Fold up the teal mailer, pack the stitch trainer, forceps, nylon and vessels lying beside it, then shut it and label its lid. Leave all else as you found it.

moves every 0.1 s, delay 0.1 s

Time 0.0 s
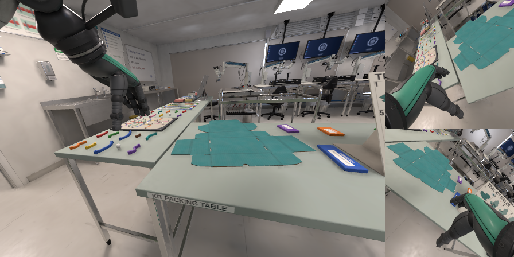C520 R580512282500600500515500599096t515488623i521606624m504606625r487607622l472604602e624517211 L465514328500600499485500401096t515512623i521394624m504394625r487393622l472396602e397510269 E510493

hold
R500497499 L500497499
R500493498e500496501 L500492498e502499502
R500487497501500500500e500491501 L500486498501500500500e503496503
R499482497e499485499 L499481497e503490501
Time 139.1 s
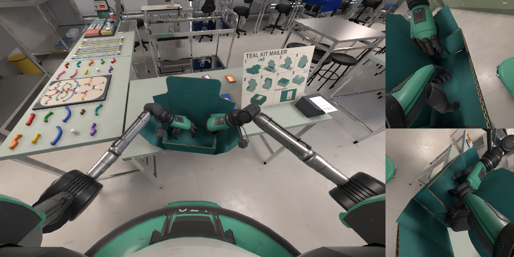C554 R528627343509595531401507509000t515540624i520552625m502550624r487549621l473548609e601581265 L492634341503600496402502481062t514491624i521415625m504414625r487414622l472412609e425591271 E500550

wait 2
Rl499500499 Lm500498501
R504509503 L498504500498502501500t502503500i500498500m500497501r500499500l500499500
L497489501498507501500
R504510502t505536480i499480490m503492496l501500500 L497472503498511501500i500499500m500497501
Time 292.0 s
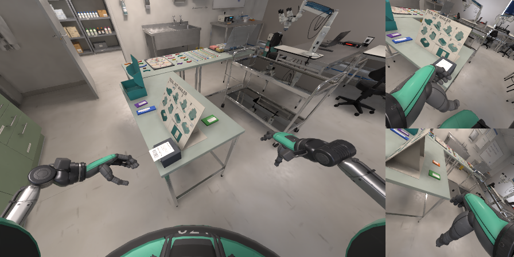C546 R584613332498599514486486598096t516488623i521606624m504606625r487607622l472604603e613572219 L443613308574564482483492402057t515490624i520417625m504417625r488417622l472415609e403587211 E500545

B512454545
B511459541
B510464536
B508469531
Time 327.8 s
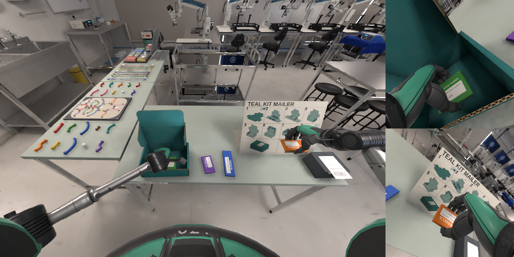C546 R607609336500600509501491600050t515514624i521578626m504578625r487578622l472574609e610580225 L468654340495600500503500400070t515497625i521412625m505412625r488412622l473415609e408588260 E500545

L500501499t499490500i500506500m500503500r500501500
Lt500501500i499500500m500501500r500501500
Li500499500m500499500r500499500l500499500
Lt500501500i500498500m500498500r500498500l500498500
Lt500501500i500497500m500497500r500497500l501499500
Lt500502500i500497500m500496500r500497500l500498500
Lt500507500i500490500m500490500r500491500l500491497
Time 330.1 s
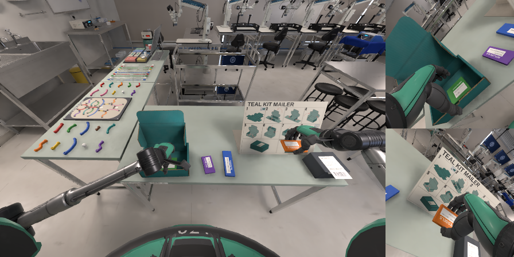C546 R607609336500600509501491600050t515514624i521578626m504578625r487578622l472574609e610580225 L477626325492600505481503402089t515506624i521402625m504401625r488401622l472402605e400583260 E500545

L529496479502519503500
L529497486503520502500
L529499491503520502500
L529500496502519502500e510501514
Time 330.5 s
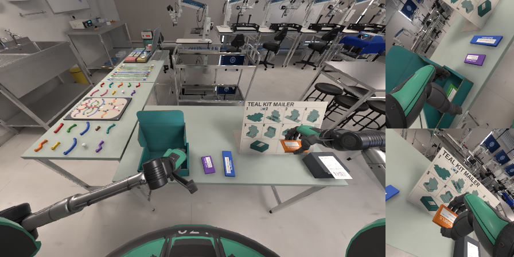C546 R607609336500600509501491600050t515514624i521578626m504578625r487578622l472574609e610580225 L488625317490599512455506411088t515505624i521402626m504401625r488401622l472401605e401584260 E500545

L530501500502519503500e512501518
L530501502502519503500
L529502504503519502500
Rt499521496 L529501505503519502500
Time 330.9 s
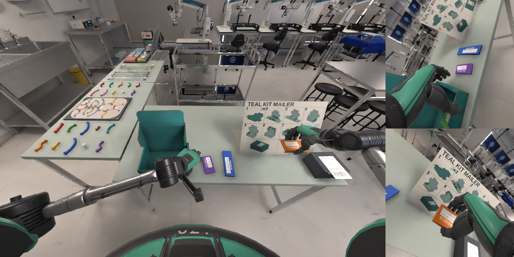C546 R607609336501600509501491600050t515514624i521578626m504578625r487578622l472574609e610580225 L501626318490598517432506427088t515505624i521402626m504401625r488401622l472401605e407585266 E500545

L529501504503519502500
L530501504502519502500
L530502506502519502500
L530502508503520502500
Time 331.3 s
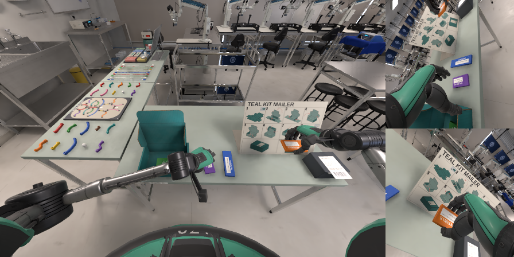C546 R607609336501600509501491600050t514514624i521578626m504578625r487578622l472574609e610580225 L513626320492597524415506448088t515505624i521402626m504401625r488401622l472401605e413585274 E500545

L531503510503519502500
L534505513503519502500
L537507517503519502500
L540508523503519502500
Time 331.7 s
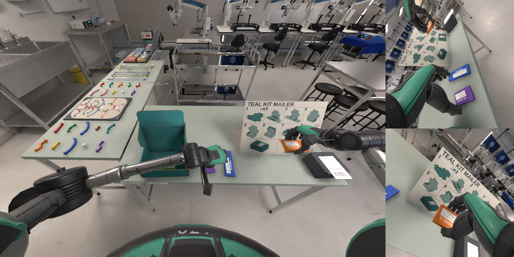C546 R607609336501600509501491600050t514514624i521578626m504578625r487578622l472574609e610580225 L527628325496595529404504474088t515505624i521402626m504401625r488401622l472401605e422583283 E500545

L542510528502518503500
L541511530502517502500
L537510527502515501500
L526506519502510500500
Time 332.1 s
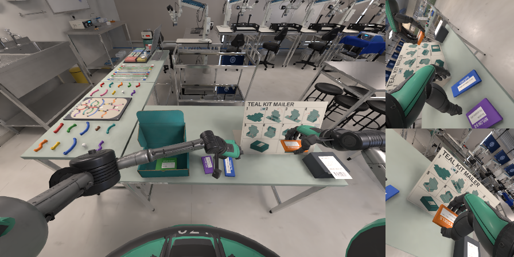C546 R607609336501600509501491600050t514514624i521578626m504578625r487578622l472574609e610580225 L544633336500594533400500499088t515505624i521402626m504401625r488401622l472401605e439577293 E500545

L512502509
hold
Rt501521497 L499500500500500500500
hold
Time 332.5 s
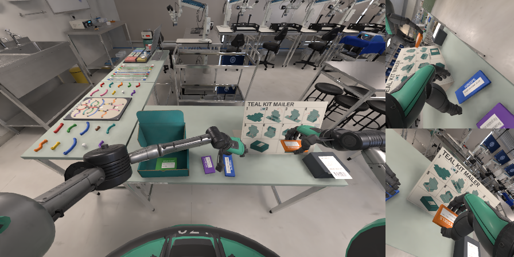C546 R607609336501600509501491600050t514514624i521578626m504578625r487578622l472574609e610580225 L549634340502594534400500505088t515505624i521402626m504401625r488401622l472401605e448575295 E500545

hold
L501514500495500500500
L503528500491500500500
L503536500490500500500
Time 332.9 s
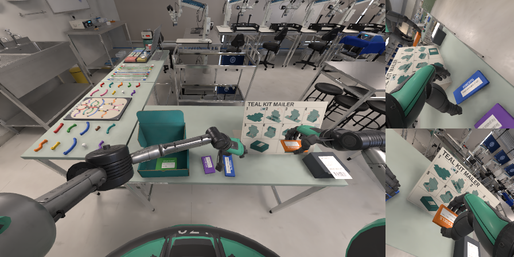C546 R607609336500600509501491600050t514514624i521578626m504578625r487578622l472574609e610580225 L549638340502595530400500506088t515505624i521402626m504401625r488401622l472401605e449575295 E500545

L503535500492500500500e521501497
L501531500e517498499
L500523501499500500500e513500498
L500517500
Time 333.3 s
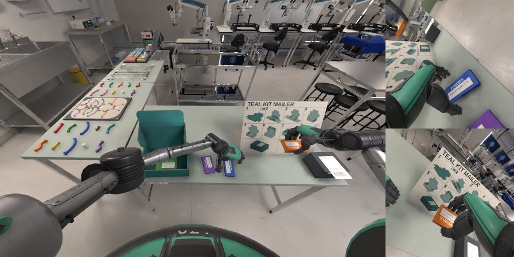C546 R607609336500600509501491600050t514514624i521578626m504578625r487578622l472574609e610581225 L550651339501598521400500506088t515505624i521402626m504401625r488401622l472401605e457576293 E500545

L500512499
L500506500500500500500
hold
L499501500
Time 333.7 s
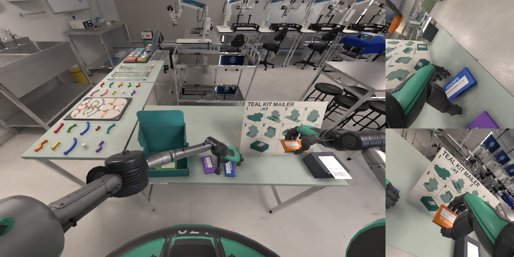C546 R607609336501600509501491600050t514514624i521578626m504578625r487578622l472574609e610581225 L550655340502598521400501506088t515505624i521402626m504401625r488401622l472401605e460577292 E500545

hold
hold
Lt500496500i500502500m500503500r500502500
Lt500494500i500505500m500505500r500504500l500501501
Lt500494500m500505500
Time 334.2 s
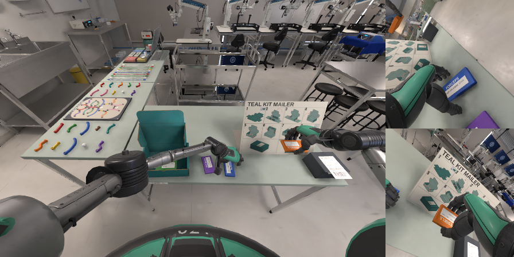C546 R607609336500600509501491600050t514514624i521578626m504578625r487578622l472574609e610580225 L550655339502598521400501506086t515503624i521402625m504403625r488402622l472401605e460577292 E500545

Lt500494500i500506500m500505500r500504500l500502501
Lt500494500i500506500m500505500r500504500l500505502
L499501500t500494500i501507500m500505500r500504500l500505502
Lt500494500i501507500m500505500r500504500l500505502
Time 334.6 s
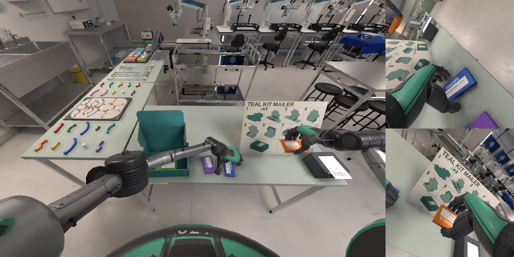C546 R607609336500600509501491600050t514514624i521578626m504578625r487578622l472574609e610580225 L550655339502598521400501506073t515495624i520406625m504409625r488407622l472406608e460577292 E500545

Lt500495500i501508501m500505500r500504500l500506501
Lt500495500i500508501m500505500r500504500l500504500
Rt502521497 Lt500495500i500508501m500505500r500505500l500503500
Lt500496500i500506500m500505500r500505500l499499499
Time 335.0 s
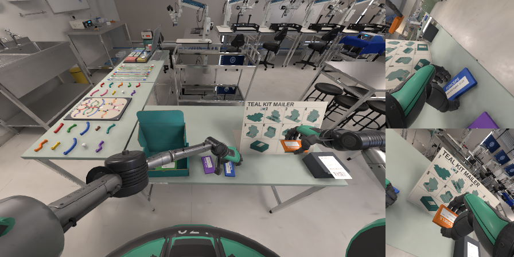C546 R607609336500600509501491600050t514514624i521578626m504578625r487578622l472574609e610581225 L551655339502598521400501506062t515490624i521410625m504415625r488412622l473416611e460577292 E500545

Lt500496500m500505500r500505500l499497498
Lt500496500i500505500m500505500r500505500l499497498
Li500506500m500505500r500505500l499493498
Lt500496500m500505500r500505500l499492498
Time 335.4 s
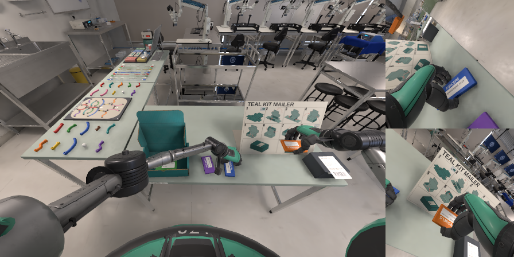C546 R607609336500600509501491600050t515514624i521578626m504578625r487578622l472574609e610580225 L551655339502598521400501506053t515485624i520412625m504421625r488419622l473417611e460577292 E500545

Lt500501500m499500500r500505500
Li501506500m500499500r500505500
Lr499505500
Li501506500r499505500
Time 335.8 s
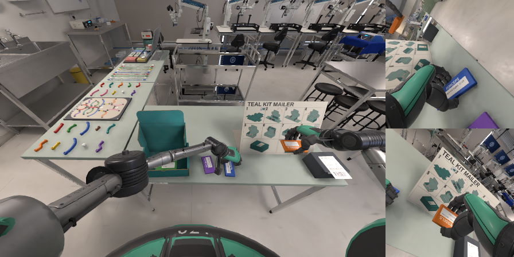C546 R607609336500600509501491600050t515514624i521578626m504578625r487578622l472574609e610581225 L551655339502598521400501506053t515486624i521415625m504421626r488425622l472410609e460577292 E500545

Lr500505500
Li500506500r500506500
Lr500501500
Li500505500
Li500505500
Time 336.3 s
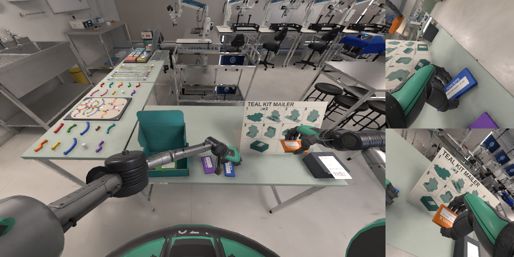C546 R607609336500600509501491600050t515514624i521578626m504578625r487578622l472574609e610581225 L551655339502598521400501506051t515487624i521419625m504421626r487429622l472410609e460577292 E500545

hold
Rt500521497i500488498
Li500505500
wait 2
Li500505500
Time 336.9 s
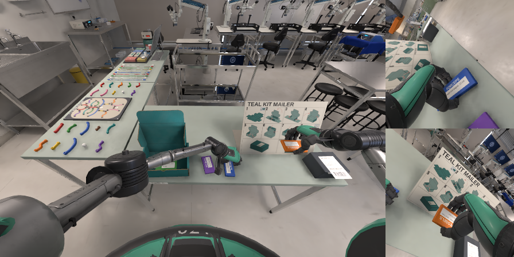C546 R607609336500600509501491600050t515513624i521578626m504578625r487578622l472574609e610581225 L551655339502598521400501506050t515487624i520422625m504421626r487429622l472410609e460577292 E500545

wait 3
Li501505500
hold
hold
Li500505500
Lt500497500i500502500m500501500r500499500
Lt500489499i500506499m500503499
Lt501481497i500510498m500505498l500501500
Lt501480497i500512498m500506499r500501499
Lt501481497i500514498m500507499r501504499
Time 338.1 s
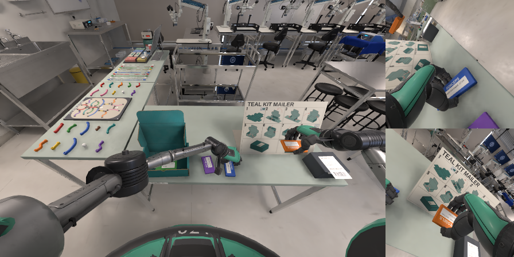C546 R607609336500600509501491600050t515513624i521578626m504578625r487578622l472574609e610580225 L551655339502598521400501506046t515483624i521423625m504422625r487427622l472410609e460577292 E500545

Ll500502501
hold
Li500514498
L498500500r500503499l500499500
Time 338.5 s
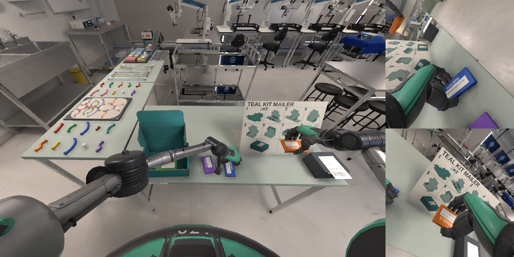C546 R607609336500600509501491600050t515513624i521578626m504578625r487578622l472574609e610581225 L551655339502598521400501506045t516483624i521423625m504423625r488428622l472412610e460577292 E500545

L498486500
L499469501
L499454501
L496450498500498500500
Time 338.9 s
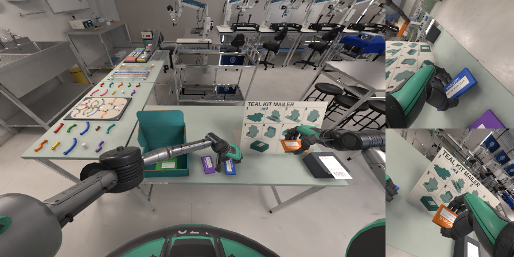C547 R607609336500600509501491600050t515513624i521578626m504578625r487578622l472574609e610580225 L550647339502598521400500506045t516484624i521424625m504424625r488429621l472412610e457575293 E500545

L488456491500492500500e469486512
L480466485500486500500
L474479481499482500500
L471489480499481500500
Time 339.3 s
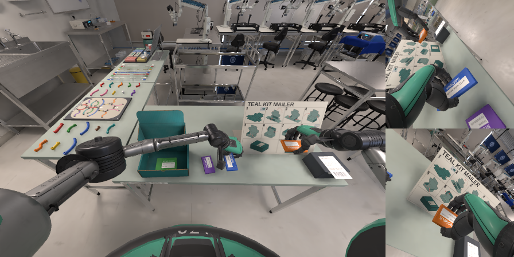C546 R607609336500600509501491600050t515513624i521578626m504578625r487578622l472574609e610580225 L544630335499598521400500492045t516484624i521424625m504424625r488429621l472412610e444570298 E500545

L471495480499480500500
L471496481500480500500
L472496482500480501500
L471497484500481501500
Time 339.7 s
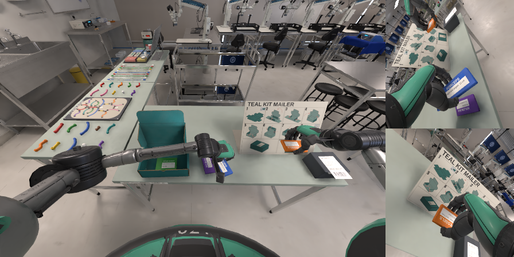C546 R607609336500600509501491600050t515513624i521578626m504578625r487578622l472574609e610580225 L532628327494598520406501465045t516484624i521424625m504424625r488429621l472412610e431574293 E500545

L471498487500481500500t500480496r500502500
L471499489500480500500
L472499490500480501500
L472498492499480501500
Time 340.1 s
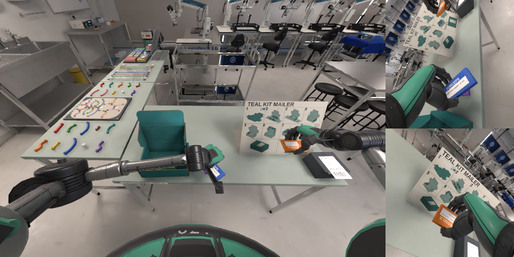C546 R607609336500600509501491600050t515513624i521578626m504578625r487578622l472574609e610580225 L520627322489598517420501440045t515484624i521424625m504424625r488428622l472412610e423579287 E500545

Rt499521496 L472499494499481501500e487503489
L472500495500481500500e487503490
L471500495500481501500e488503489
L471500495500480501500e490505488
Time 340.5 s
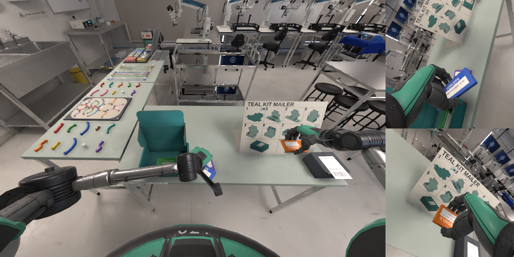C546 R607609336500600509501491600050t514513624i521578625m504578625r487578622l472574609e610580225 L508626319485598513439501421045t515484624i521424625m504424625r488428622l472412610e417580282 E500545

L471498496500480501500e491503489
L470500497500481501500
L469499499499481500500
L465499502499481500500
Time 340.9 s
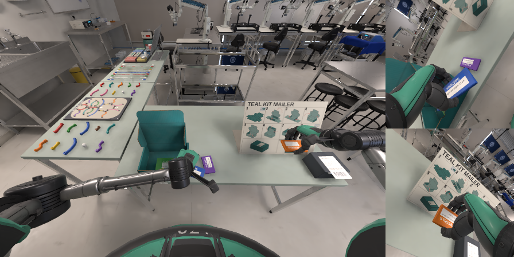C546 R607609336500600509501491600050t514513624i521578625m504578625r487578622l472574609e610580225 L496626318481598508463501407045t515484624i521424625m504424625r488428622l472412610e412582277 E500545

Rt501521496i499489498 L460499505500481501500
L456499510500481501500
L454500517500482500500e479488492
L455502524500485500500e480485495
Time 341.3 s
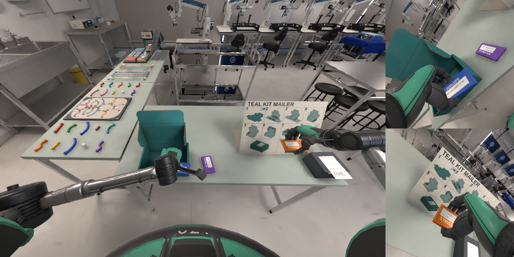C546 R607609336500600509501491600050t514513624i521578625m504578625r487578622l472574609e610580225 L479625321480598502490500401045t515484624i521424625m504424625r488428622l472412610e405580271 E500545

L466506532500490501500
L480510537500494501500
L492519533
L498528523
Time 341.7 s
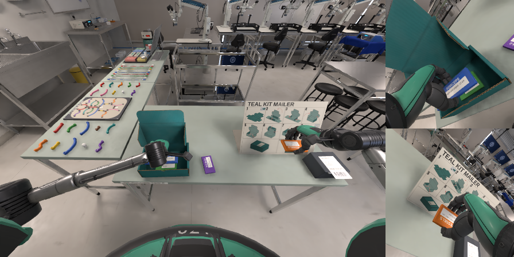C546 R607609336501600509501491600050t514513624i521578625m504578625r487578622l472574609e611580225 L467629334479598499503500400045t515484624i521424625m504424625r488428622l472412610e401576271 E500545

Rt502521497 L500534514
L500536507
L500532503
L501526502
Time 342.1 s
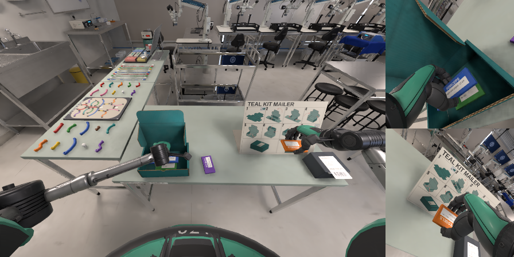C546 R607609336501600509501491600050t515513624i521578625m504578625r487578622l472574609e610580225 L466643339479598499503500400045t515484624i521424625m504424625r488428622l472412610e404580272 E500545

L501521501e505504500
L501517500e504502501
L500509500
L500503499
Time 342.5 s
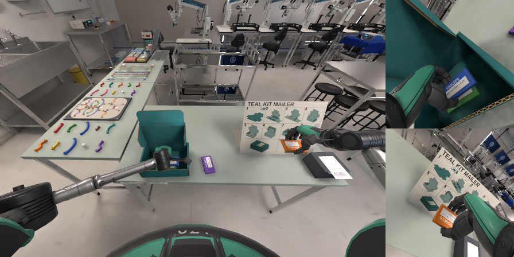C546 R607609336501600509501491600050t515513624i521578625m504578625r487578622l472574609e610580225 L467651340479598499503500400045t515484624i521424625m504424625r488428622l472412610e407582271 E500545

hold
hold
Lt500485497i500509498m500504499
Lt500495500i500503500m500501500r500501500
Lt500501500i500499500m500499500r500499500
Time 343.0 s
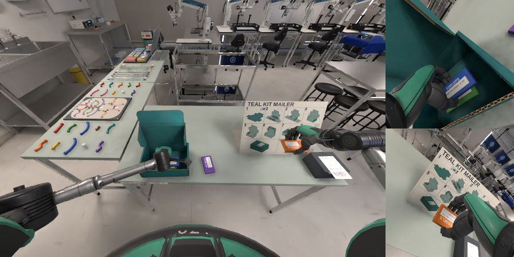C546 R607609336500600509501491600050t515513624i521578625m504578625r487578622l472574609e610580225 L467651340479598500503500400045t515484624i521424625m504424625r488429622l472412610e407582271 E500545

Lt500501500r500498500
L500500500t500501500i500498500m500498500r500497500l500498499
Lt500502500i500497500m500497500r500497500l500497499
Lt500505500i500493500m500494500r500493500l500493498
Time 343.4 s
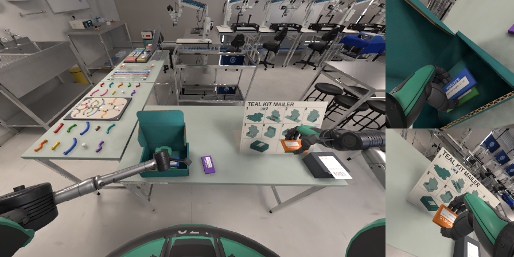C546 R607609336500600509501491600050t515513624i521578625m504578625r487578622l472574609e610580225 L467651340479598500503500400049t515486625i521422626m504422625r488426622l473412610e407582271 E500545

Lt500510500i500489500m500490500r500486500l500492497
Lt500513500i500486500m500486500r500484500l500490496
Lr500486500l499491495
Rt500521497r500497499 Lm500494500l499494497
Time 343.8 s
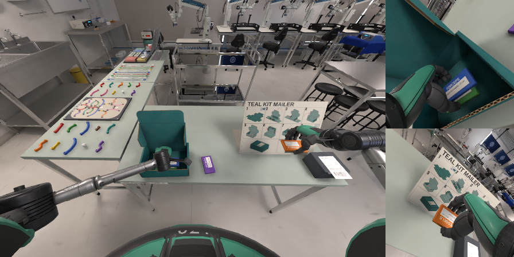C546 R607609336500600509501491600050t515513624i521578625m504578625r487578622l472574609e610580225 L467651340479598499503500400073t515497625i521409626m504409626r488411622l472402606e407582271 E500545

Li500499500l500498499
hold
Ll500501500
L500498500l500502501
